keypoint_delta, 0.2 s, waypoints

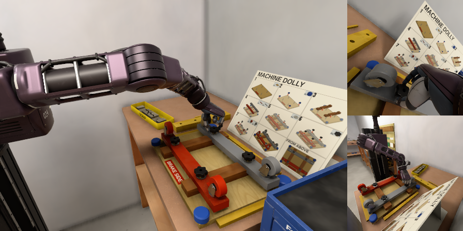R 130 361 671, 0 100 0, 99 0 13, 19, tips 10 17 104, 14 59 105, 6 38 53, -9 36 47, -18 35 42. Base. Camera 435, -3 41 91, 100 7 0

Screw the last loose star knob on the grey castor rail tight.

R499499500514499503487499499t501500500i500499500m500500500r500500500l500499501 B500500500
